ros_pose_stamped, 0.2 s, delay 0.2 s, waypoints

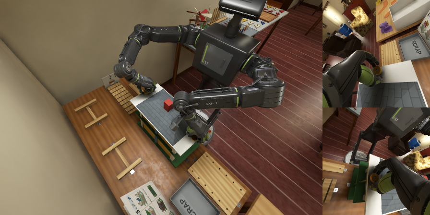R 474 -185 300, 2 1 -100, -89 45 -1, 35, tips 15 22 124, 24 72 125, 7 72 125, -10 40 66, -22 39 60. L 509 187 300, 0 1 -100, 25 -97 -1, 35, tips 15 -22 124, 24 -72 125, 6 -72 125, -10 -40 66, -21 -39 60. Base. Camera 833 248 939, -43 -38 -82, -69 72 4
right_pose: {position: {x: 0.4744, y: -0.1852, z: 0.2998}, orientation: {x: -0.524, y: 0.852, z: -0.002, w: 0.010}}
right_gripper: {position: 0.0352}
right_thumb: {thumb_x: 0.0152, thumb_y: 0.0217, thumb_z: 0.1245}
right_index: {index_x: 0.0239, index_y: 0.0723, index_z: 0.1255}
right_middle: {middle_x: 0.0065, middle_y: 0.0715, middle_z: 0.1249}
right_ring: {ring_x: -0.0099, ring_y: 0.0403, ring_z: 0.0659}
right_little: {little_x: -0.0216, little_y: 0.0390, little_z: 0.0596}
left_pose: {position: {x: 0.5087, y: 0.1871, z: 0.3001}, orientation: {x: -0.992, y: -0.126, z: 0.000, w: 0.003}}
left_gripper: {position: 0.0351}
left_thumb: {thumb_x: 0.0145, thumb_y: -0.0219, thumb_z: 0.1240}
left_index: {index_x: 0.0236, index_y: -0.0719, index_z: 0.1249}
left_middle: {middle_x: 0.0061, middle_y: -0.0720, middle_z: 0.1248}
left_ring: {ring_x: -0.0100, ring_y: -0.0403, ring_z: 0.0660}
left_little: {little_x: -0.0215, little_y: -0.0388, little_z: 0.0597}
base: {forward: 0.0000, left: 0.0000, turn_left: 0.000}

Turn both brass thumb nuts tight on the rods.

right_pose: {position: {x: 0.4744, y: -0.1860, z: 0.2995}, orientation: {x: -0.606, y: 0.795, z: -0.007, w: 0.010}}
right_gripper: {position: 0.0355}
right_middle: {middle_x: 0.0066, middle_y: 0.0714, middle_z: 0.1249}
right_ring: {ring_x: -0.0100, ring_y: 0.0401, ring_z: 0.0653}
right_little: {little_x: -0.0205, little_y: 0.0388, little_z: 0.0594}
left_pose: {position: {x: 0.5087, y: 0.1873, z: 0.2997}, orientation: {x: -0.990, y: -0.144, z: 0.001, w: 0.004}}
left_gripper: {position: 0.0355}
left_thumb: {thumb_x: 0.0146, thumb_y: -0.0217, thumb_z: 0.1240}
left_index: {index_x: 0.0234, index_y: -0.0725, index_z: 0.1247}
left_middle: {middle_x: 0.0061, middle_y: -0.0721, middle_z: 0.1248}
left_ring: {ring_x: -0.0100, ring_y: -0.0404, ring_z: 0.0661}
left_little: {little_x: -0.0213, little_y: -0.0388, little_z: 0.0598}
base: {forward: 0.0003, left: -0.0004, turn_left: 0.000}
